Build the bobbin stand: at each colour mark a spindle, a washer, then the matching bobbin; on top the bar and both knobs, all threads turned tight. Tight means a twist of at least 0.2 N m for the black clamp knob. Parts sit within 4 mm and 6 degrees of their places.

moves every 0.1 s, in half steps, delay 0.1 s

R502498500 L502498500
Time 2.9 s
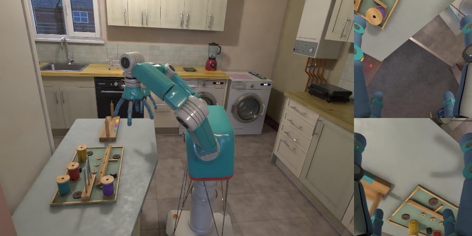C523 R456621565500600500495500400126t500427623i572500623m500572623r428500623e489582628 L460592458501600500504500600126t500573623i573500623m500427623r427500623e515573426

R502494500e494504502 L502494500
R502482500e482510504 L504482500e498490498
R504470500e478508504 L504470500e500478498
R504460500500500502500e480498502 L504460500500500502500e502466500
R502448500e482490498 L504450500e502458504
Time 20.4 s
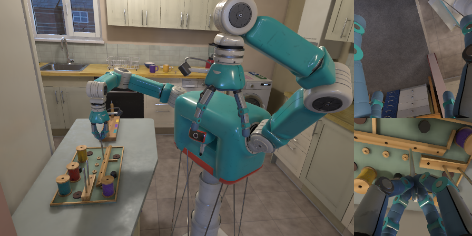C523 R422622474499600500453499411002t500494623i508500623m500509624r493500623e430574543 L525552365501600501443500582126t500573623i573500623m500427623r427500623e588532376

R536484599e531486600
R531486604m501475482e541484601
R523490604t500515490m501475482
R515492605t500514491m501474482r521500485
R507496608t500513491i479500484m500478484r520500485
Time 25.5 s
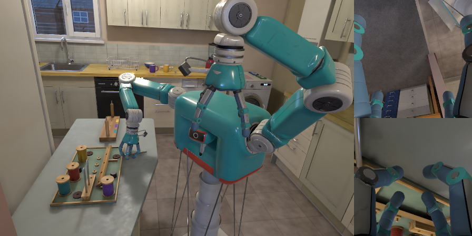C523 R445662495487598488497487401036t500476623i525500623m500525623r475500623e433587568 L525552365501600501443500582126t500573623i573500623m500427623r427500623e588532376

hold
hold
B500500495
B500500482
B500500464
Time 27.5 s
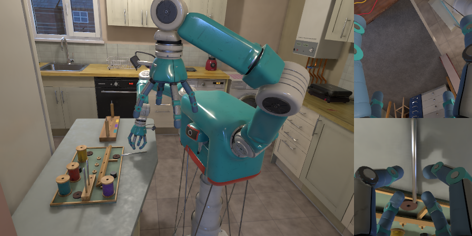C523 R451662520485598492472487405036t500476623i525500623m500525623r475500623e458587594 L495552374501600500466500594126t500573623i573500623m500427623r427500623e558532368

R502500500t500501500i499500500m500499500r501500500 B500500500
R504512502500498500500t500503499i495500499m500496499r505500499
R506526501500496498500t500509496i486500495m500487495r514500495
R506532501t500503499i495500499m500496499r505500499
R504532502t500498501i503500501m500502501r497500501
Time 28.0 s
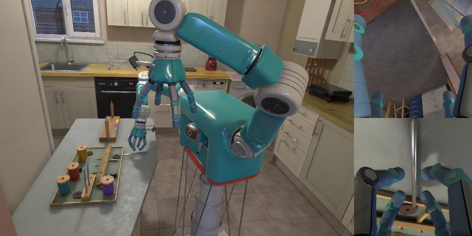C523 R451666520485599491473488404028t500479622i520500622m500521622r480500622e457589593 L494552374501600501466500594126t500573623i573500623m500427623r427500623e558532368

R502526500
R502520500
R502510500m500502501
hold
hold
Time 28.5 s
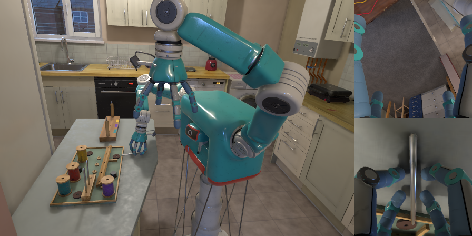C523 R452673520485599491474488404031t500478623i522500623m500522623r477500623e456593592 L495552374501600500466500594126t500573623i573500623m500427623r427500623e558532368

hold
Rt500504500i496500500m500496500r504500500
Ri495500500m500495500
Rt500505500i495500500m500495500r505500500
Rt500505500i495500500m500495500r505500500
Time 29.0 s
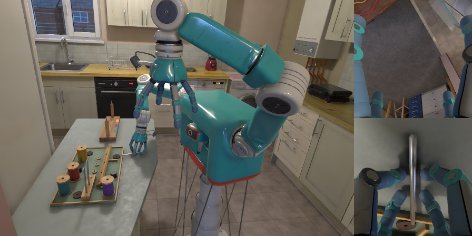C523 R452673520485599491474488404026t500480623i520500623m500520623r479500623e456593592 L495552374501600500466500594126t500573623i573500623m500427623r427500623e558532368

Rt500504500i495500500m500495500r505500500
Rt500505500i495500500m500495500r505500500
Rt500505500i495500500m500494500r505500500
Rt500505500i495500500m500494500r505500500
Rt500499500i499500500m500496500r505500500
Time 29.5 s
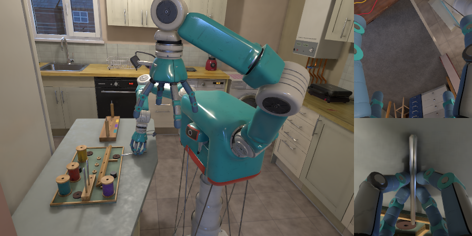C523 R452673520485599491474488404013t500487623i514500624m500514624r486500623e456593592 L495552374501600500466500594126t500573623i573500623m500427623r427500623e558532368

Rt500504498i494500497m500494497r505500498
Rt500512493i483500490m500483489r515500490
Rt500519489i474500483m500474482r524500483
Rt500520487i473500481m500473480r526500481
Rt500516489i477500484m500476483r524500483
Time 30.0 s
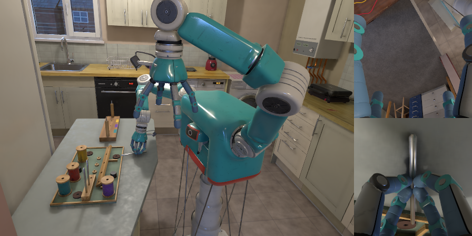C523 R452672520485599491474488404005t500491622i509500622m500509622r490500622e456593592 L495552374501600500466500594126t500573623i573500623m500427623r427500623e558532368

Rt500514491
R500498500t500514491m500475482r524500482
R500496500i477500483m500475481r525500481
R500488500
R500482500
R502476500t500512493i480500486m500478485r521500485
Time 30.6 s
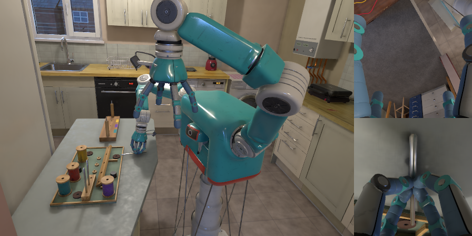C523 R452672520486599491474488404003t500492621i509500622m500509622r491500622e457593592 L495552374501600500466500594126t500573623i573500623m500427623r427500623e558532368

R502474502t500508496i485500491m500484490r516500490
Rt500504498i491500495m500490494r510500494
R500494500t500501500i495500498m500494497r506500497
hold
hold
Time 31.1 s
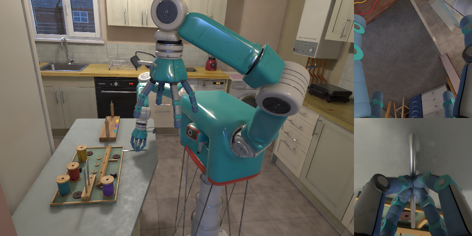C523 R452668520485599491474488404004t500491622i509500622m500509622r490500622e457590593 L495552374501600500466500594126t500573623i573500623m500427623r427500623e558532368

Rt500503498
Rt500504498i493500496m500492496r509500495
Rt500505498i491500495m500490495r510500494
Rt500506497i490500494m500489494r511500493
Ri489500493m500488493r513500492
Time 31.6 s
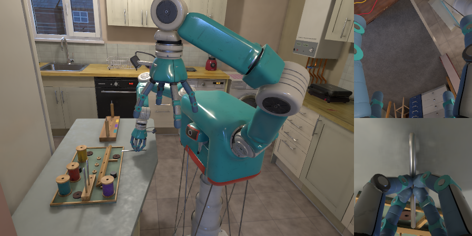C523 R452668520485599491474488404005t500491622i509500622m500509622r490500622e457590593 L495552374501600500466500594126t500573623i573500623m500427623r427500623e558532368

R502496500502498502500t500507496i487500492m499486492r514500491
R498482504510492501500t500508495i486500491m499485491r515500490
R493468511520486502500t500509495i485500491m499484490r516500490
R486466519526480504500i484500489m499483489r518500488
R482468526530478503500t500510494i483500489m499482488r519500487
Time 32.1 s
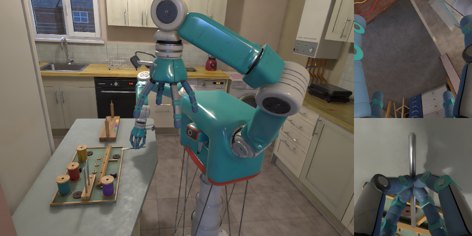C523 R451663522484599500481497402004t500491622i509500622m500509622r490500622e456588591 L495552374501600500466500594126t500573623i573500623m500427623r427500623e558532368

R478470530530478501500t500512492i481500487m500480487
R477474532530478501500t500513492i480500486m500479486r520500486
R477478534530478503500t500513491i479500485m500478485r521500485
R477480534530478503500t500514491i478500484m500478484r522500484
R477480534530478503500t500515490i477500483m500477483r523500483e495484486
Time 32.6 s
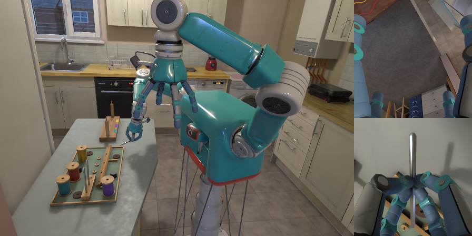C523 R444657531479595524502525403003t500492621i509500622m500509622r491500622e454584587 L495552374501600500466500594126t500573623i573500623m500427623r427500623e558532368

R477482534530478503500i476500482m500476482r524500483
R477482534530478503500
R477482536530478503500
R475484536530478503500
R475484536530478503500
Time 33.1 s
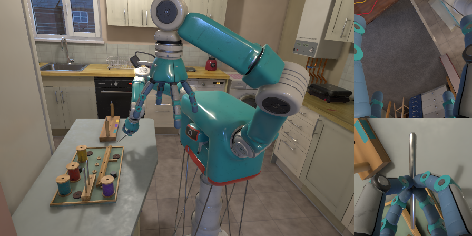C523 R437652541468584545520552417003t500492621i509500622m500508622r491500622e453581585 L495552374501600500466500594126t500573623i573500623m500427623r427500623e558532368

R477486536530478503500
R477486538530478503500
R477486538530476503500t500516489i475500481m500475481r524500482
R477488536530478503500
R477488536530478503500
